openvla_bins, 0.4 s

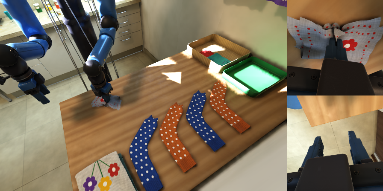R -460 4 631, 9 64 77, 41 68 -61, 54. L -207 22 764, 8 63 77, -93 -22 28, 2. Base. Camera 601, -8 -63 -77

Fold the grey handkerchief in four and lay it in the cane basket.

128 128 128 128 128 128 146 128 127 126 128 128 128 11 128 128 128
